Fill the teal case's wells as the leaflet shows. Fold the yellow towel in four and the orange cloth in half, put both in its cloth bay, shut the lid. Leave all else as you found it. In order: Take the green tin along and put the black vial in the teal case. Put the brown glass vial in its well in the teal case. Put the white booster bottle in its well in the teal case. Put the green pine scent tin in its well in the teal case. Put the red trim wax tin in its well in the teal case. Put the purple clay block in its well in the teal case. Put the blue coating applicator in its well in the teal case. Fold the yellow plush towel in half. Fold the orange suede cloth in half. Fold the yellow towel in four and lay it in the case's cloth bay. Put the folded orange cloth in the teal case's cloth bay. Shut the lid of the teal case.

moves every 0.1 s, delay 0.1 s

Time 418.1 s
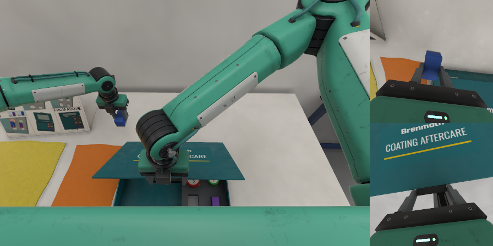C555 R489624286500599489600500499080e566538333 L425656365500600500600500491039e365567302 E500554

R502471531 L474463469500507500500
R502466541 L474462469499507501500
R502468544502501501505e524485494 L474463470499507501500
R503471547503501500500e519485494 L474463470499507500500
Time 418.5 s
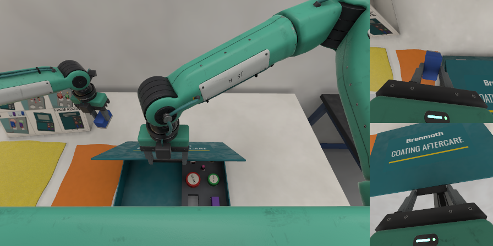C555 R489611302500599488600500499079e576533332 L414640353500600501598500481039e353560287 E500554

R503475548504501500504e515489495 L474463470499507500500
R503478550505501500500e512492496 L473463470500508501500
R503481553506501500500e508493497 L474462469500508501500
R504485553507501500500e505495498 L474463470499507500500
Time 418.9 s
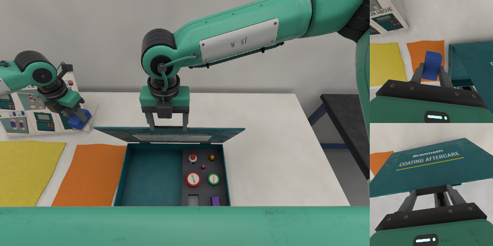C555 R489602323500600492600500499080e581529330 L402624341500600501595501470039e344556268 E500554

R504489554508501500500e502497499 L476465472499506500500
R504493554508501500500e499499500 L486479482500504500500
R504497556508500500500e497502501 L496491493
R505500557508500500500e494504502 L501498499
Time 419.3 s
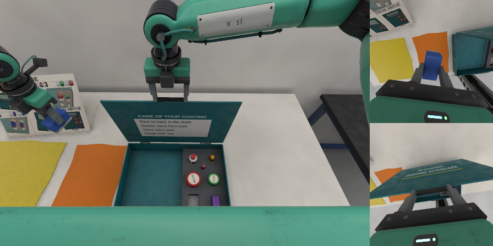C555 R490598346500600502600500499080e581529330 L396615333500600501594500465039e341555257 E500554

R505504555508500500500e492506503 L501499500499500501500
R504508553508500500500
R504509549507500500500
R504506530505500500500
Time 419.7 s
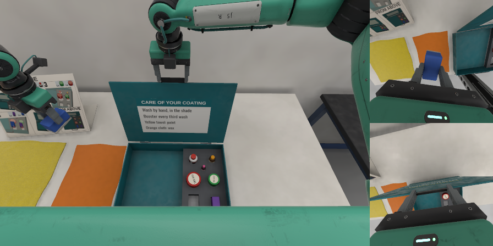C555 R490601368500599510600500498079e578532331 L395615333499600500593500465039e341555257 E500554

R502502510
hold
hold
hold
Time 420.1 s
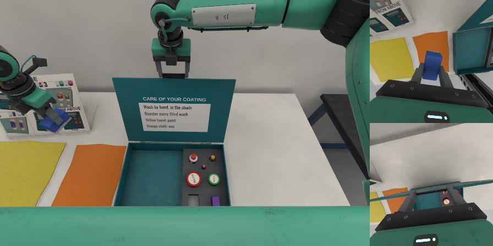C555 R491602371500599512600501498080e577532331 L395615333499600500593500465039e341555257 E500554

hold
R502499499501500500520 L521507491500498500500
R503496498 L540516483500497500500
R507482491500500500500 L549520479500497500500
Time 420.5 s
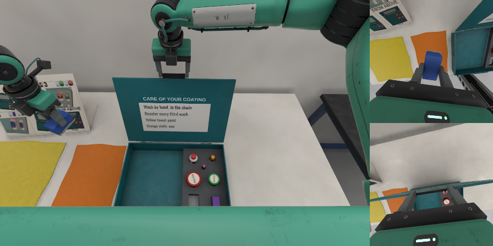C555 R491601371500599513600500498100e578532331 L406620329499600500595501467039e342555260 E500554

R513470483 L548519479500496499500e507501525
R526481477499499500500 L547519478500496499500e509502529
R539503473498499500500 L547519478500496500500e512504534
R545515474498500500500 L548519480500496500500e515507537
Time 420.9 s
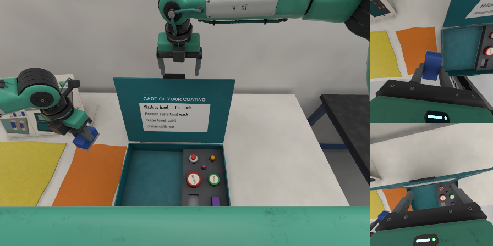C555 R501596363500599512600501499100e589528328 L423628321499600500596501473039e346557273 E500554

R546515475498500500500 L548518481500496499500e520509540
R546516474497500500500 L547519480500496499500e523510542
R545516473497500500500 L546520479500496500500
R545515472497500499500e541507481 L546520479500496500500
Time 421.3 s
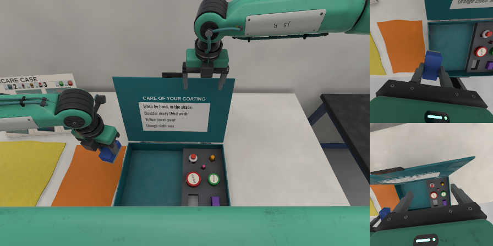C555 R520602352499600509600501499100e608531321 L443636313499600500598501478039e355561291 E500554

R544514473e539506479 L546519479500497499500
R544515474498499500500e540509476 L546519479500497499500
R544515474497499500500e540512474 L546519480500496500500
R545515473e539512471 L547520480500496500500
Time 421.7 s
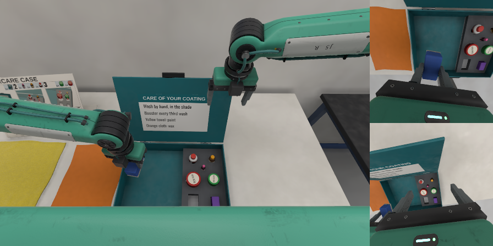C555 R539609341499600506600501500100e625534310 L463645304500600500599500484039e372570309 E500554

R545515473498500499500e537512469 L547520480500496499500
R544515474497500500500e535512466 L546519480500496499500
R544515473497500500500e535515462 L545519479500496499500
R544515473498500499500e533516460 L545520479500496500500
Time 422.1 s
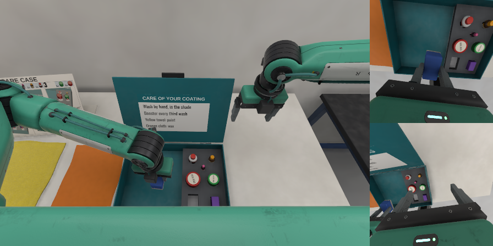C555 R558616330499600502600501500100e642540294 L482654296500600500599500490039e394584321 E500554

R540514475498500499500e527515462 L545520480500496500500
R525508484 L546520480500496499500
R508502494 L543521480500496499500
L534525484501497499500
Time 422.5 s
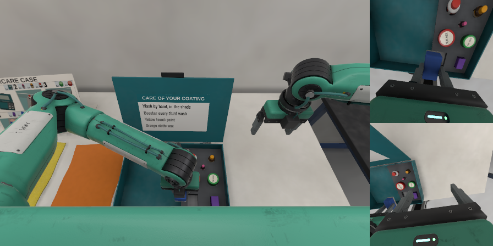C555 R568620324500600501600500500100e649544283 L504665286500600499600500497039e416597325 E500554

L524530488
L513532494500499499500
L504531497e504513493
L499519499
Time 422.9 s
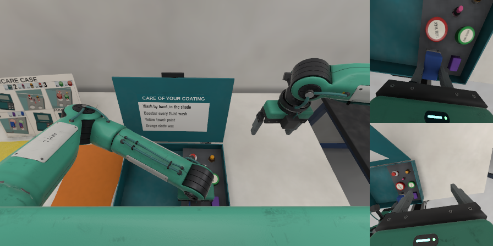C555 R568620324500600501600500500100e649544283 L509677284500600500600500498039e425606321 E500554

L498506499
hold
L499499499
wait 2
R498499499 L498499499
R497500499
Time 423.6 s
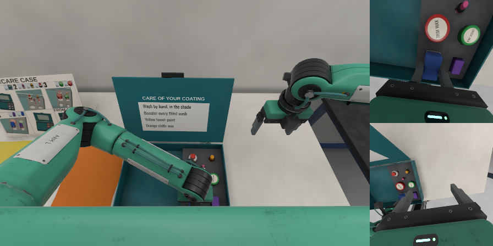C555 R568620324500600501600500500100e649544283 L509679284501600500600499498039e424607321 E500554

L498499500
R498499499
hold
hold
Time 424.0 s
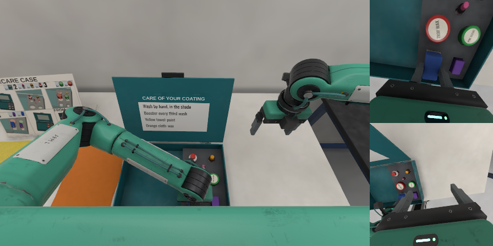C555 R568620324500600501600500500100e649544284 L509679284501600500600499498039e424607321 E500554

L499501498
L499503498
L498504497
L498504497
